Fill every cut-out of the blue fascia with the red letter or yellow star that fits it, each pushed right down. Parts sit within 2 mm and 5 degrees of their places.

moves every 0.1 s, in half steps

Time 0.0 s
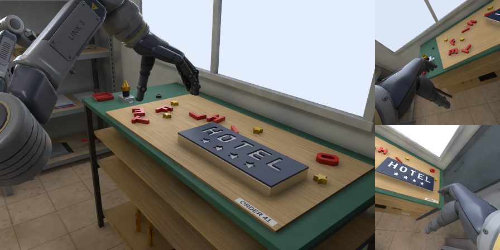C522 R489549415504599510593493536096t515488623i521606624m504606625r487607622l472604602e443542337 L372577561514599499429510430096t515512623i521394624m504394625r487393622l472396602e333588498

R498498499 L498500499
hold
Li501500500r500511501l500502501
Li502500500m501500500r500542494l502524507
Li502500500m502500500r502563467l506554496
Lr503551448l507561468
Ll505539455
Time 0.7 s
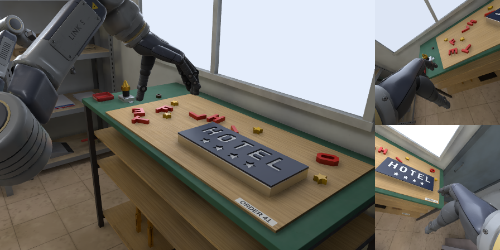C522 R489549415504599510593493536096t515488623i521606624m504606625r487607622l472604602e443542337 L373577561514599499429510430096t515512623i523395624m506394625r489457591l477450598e333588498

Ll501511465
Ll500499484
Lt500499500i501502501m500501500r500499495l500499494
L501498498t500491501i500512501m500509500l501500497
L507498500500498500500t500489501i500514501m500512500
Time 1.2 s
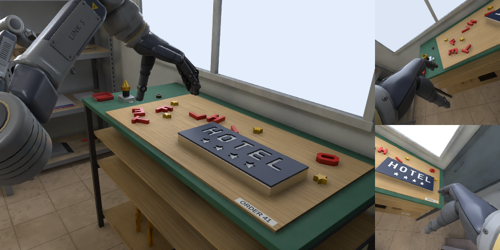C522 R489549415504599510593493536096t515488623i521606624m504606625r487607622l472604602e443542337 L373577561514599499429510430096t515510624i524399626m506396625r490460567l479461561e333588498

L528502501499496502500t500485501i500512500m500512500r500500499
L553508502499492502500t500487500i500510499m500512500
R498500499 L578520504500488504500t500487500i500511500m500512500
L598536505500486504500t500486500i500512500m500512500
L608546504500484504500t500487500i500512500m500512500
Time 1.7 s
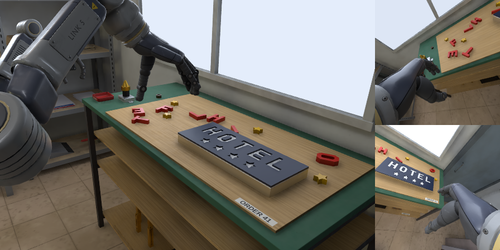C522 R489549415504599509593493536096t515488623i521606624m504606625r487607622l472604602e443542337 L386580562511599499434507425059t515490624i523417625m506415625r490460566l479461560e337588499

L610550505500482504500t500490500i500506500m500512500
L612552506500482504500t500498500i500505500m500505500
L612552506500484504500t500498500i500503500m501504500e533486535
L612552506501484506500t500501500i500501500m500501500
L611552508501482506500t500492499i500504500m500505499r500500498l500500498
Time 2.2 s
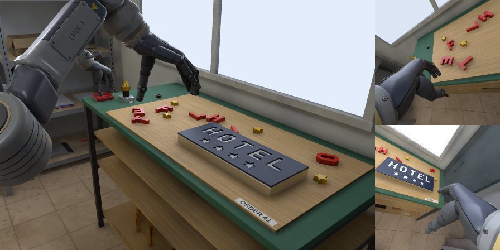C522 R489549415504599510593493536096t515488623i521606624m504606625r487607622l472604602e443542337 L420596564505600499448502415037t515480624i523428625m506427625r490460566l479461560e346585506

L610554505500482504500t500498500i500501500m500501500r500500499l500500499
L607552506501482503500t500493499i500504499m500504499
L596552505501486503500t500502500i500499500m500499500r500500501l500500501
L578552507501488503500
L555548506502490501500
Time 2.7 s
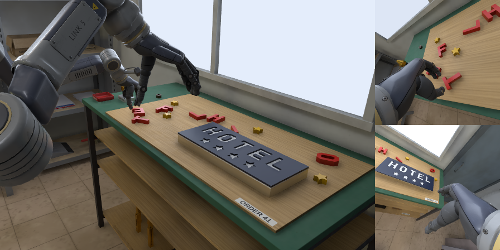C522 R489549415504599510593493536096t515488623i521606624m504606625r487607622l472604602e443542337 L447611566500600499460500408032t515476624i523429625m506429625r490460566l479461559e364578514

L534542502500494500500
L515530502500496500500
L504516500
L500506500
hold
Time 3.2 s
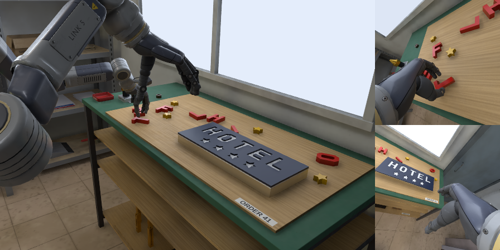C522 R489549415504599510593493536096t515488623i521606624m504606625r487607622l472604602e443542337 L453618566500600500463500407034t515478624i523429625m506429625r490460566l479461560e369576514

hold
hold
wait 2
L496496500
Le497496508
hold
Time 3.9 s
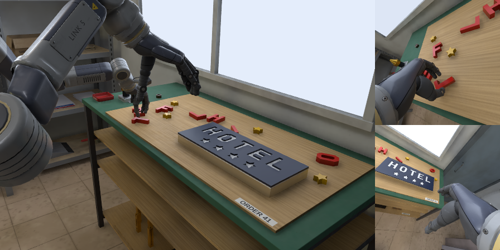C522 R489549415504599510593493536096t515488623i521606624m504606625r487607622l472604602e443542337 L452618566500600500463500407034t515478624i523429625m506429625r490460566l479461560e368576514

hold
L498500499i500501500
L499508502t500496500i500505500m500504500
L499518502
L500524500i500505500m500504500
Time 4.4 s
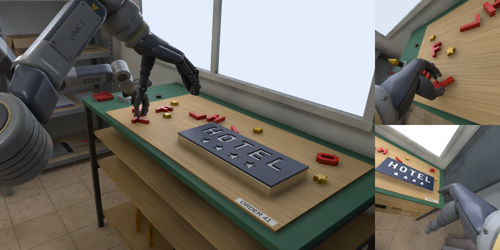C522 R489549415504599510593493536096t515488623i521606624m504606625r487607622l472604602e443542337 L452621567500600500463500407027t515475624i523433625m506432625r490460566l479461560e368576515

L498526499t500497500i500505500m500504500
L498520499t500497500i500505500m500504500
L498512499t500497500i500505500m500504500
Lt500497500i500505500m500504500
Lt500497500i500505500m500504500
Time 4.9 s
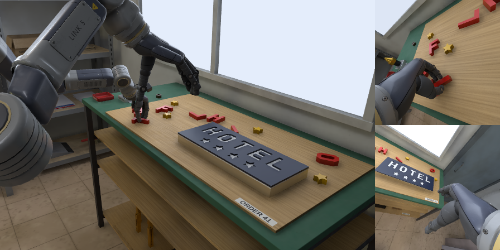C522 R489549415504599510593493536096t515488623i521606624m504606625r487607622l472604602e443542337 L453625567500600500463500407016t515471624i523441626m506438625r490460566l479461560e368576514

Lt500496500i500505500m500504500
Lt500496500i500506500m500504500
Lt500501500i500501499m500504500
Li500500499m500504500
Lm500502500
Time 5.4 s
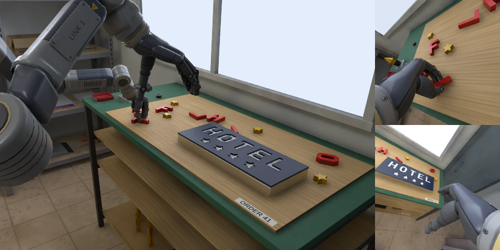C522 R489549415504599510593493536096t515488623i521606624m504606625r487607622l472604602e443542337 L453625567500600500463500407013t515471624i524443625m506444625r490460566l479461560e368576514

Lt501490498i499506499m500501499r500500499l500500499
Lt501483496i498509498m500504498r500500497l500500497
Lt502479493i498511496m500506496l501500497
Lt502481494i498511496m500507496r500500497
Lt502481494i498512496m499508496r500500497l501499497
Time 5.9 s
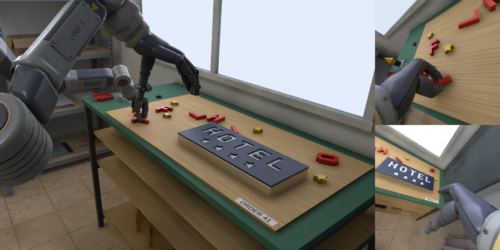C522 R489549415504599510593493536096t515488623i521606624m504606625r487607622l472604602e443542337 L453625567500600500463500407009t515468624i524445626m507443625r490460563l479461557e368576514

L498498499
L498490496500504500500r500500497
L499478490500510500500r500500497l500500498
L501456475500524500500
L505432458501542498500r500499497l500500498
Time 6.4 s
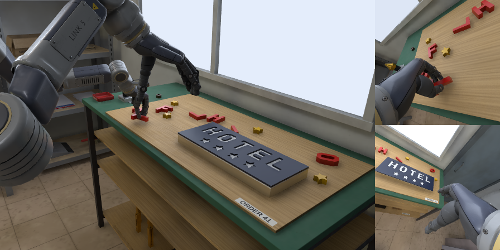C522 R489549415504599510593493536096t515488623i521606624m504606625r487607622l472604602e443542337 L453618563500600500451500413009t514468624i524445626m506443625r491460559l479460553e366577514

L506420445501556498500
L508420434500566500500
L508440430501572503500t503481494r499499499l500499499e485492517
L511462429500574500500e488490519
L511482429500574500500
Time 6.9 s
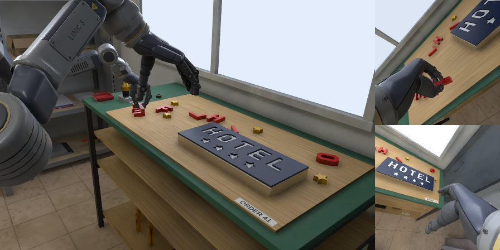C522 R489549415504599510593493536096t515488623i521606624m504606625r487607622l472604602e443542337 L456602545500600501409501460009t514468624i524445626m506443625r490458557l479459551e361577516

L510494431500574500500t504481494r500498499l500499499
L508498430500572500500
L508498430497572501500
L510500435499568502500
L507500443500560500500
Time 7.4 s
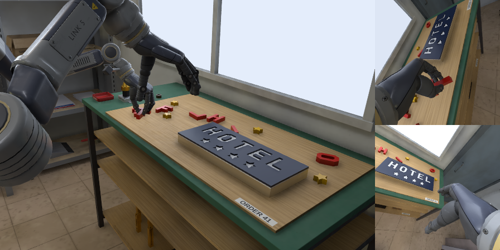C522 R489549415504599510593493536096t515488623i521606624m504606625r487607622l472604602e443542337 L460602527500600501403500524009t515468624i524445626m506443625r490457556l478458550e363574519

L506500457498546499500
L503500469498532499500
L500498481500518500500
L499498490500508500500i497512495m500507497
hold
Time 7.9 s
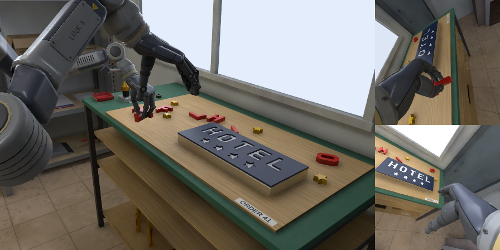C522 R489549415504599510593493536096t515488623i521606624m504606625r487607622l472604602e443542337 L461602520500600500411500545009t515468624i524445626m506443625r490457556l478458550e366572520

hold
L497498501500500500500
hold
hold
B505501496
B513503488
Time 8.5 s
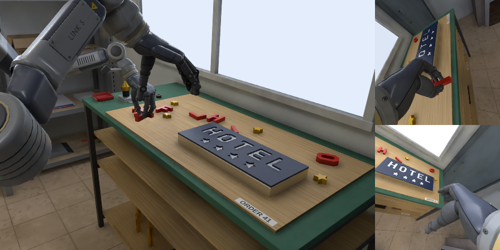C522 R489549414504599510593492535096t515488623i521606624m504606625r487607622l472604602e443542337 L462602520501600500411500546009t515468624i525446626m506443625r490457556l478458550e367572520

B522505479
B530506471
B538507465
B544509459
L498500499 B549509455
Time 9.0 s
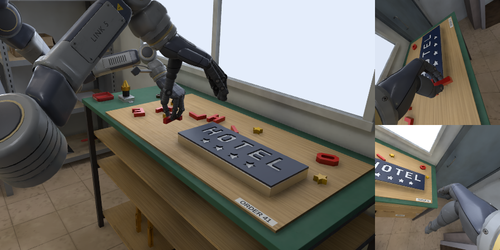C522 R505549407505599509597493523096t515488623i521606624m504606625r487607622l472604602e448542336 L492602516500600500418500557009t515468624i525446626m506443625r490457556l478458550e394572527

B551509452
B552509452
B551510452
Lt505481494i496513495 B549509454
B545509458
